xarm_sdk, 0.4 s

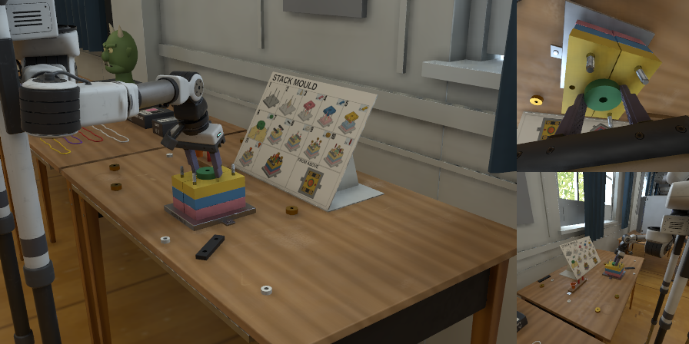R 524 -160 108, 28 15 -95, -49 87 0, 50. Base. Camera -130 -1303 564, 54 77 -33, 81 -58 -2
arm.set_servo_cartesian([524.4, -159.8, 107.9, -179.7, 18.6, -150.5])
arm.set_gripper_position(390)
base.move(0.0, 0.0, 0.0)

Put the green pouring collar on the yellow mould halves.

arm.set_servo_cartesian([524.4, -159.8, 107.8, -179.5, 18.5, -150.4])
arm.set_gripper_position(496)
